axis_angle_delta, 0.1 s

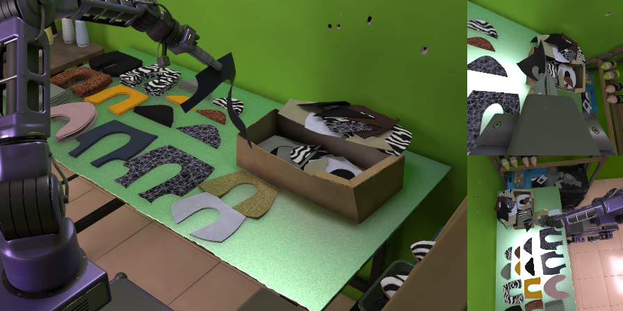R 674 135 314, 65 -35 -67, -4 -90 43, 2. Camera -369 -787 943, 65 53 -55, 64 -77 0

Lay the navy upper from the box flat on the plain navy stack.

position: -2.2 3.8 3.0; rotation: 0.97 -0.22 0.06 0.5; gripper: 0.0
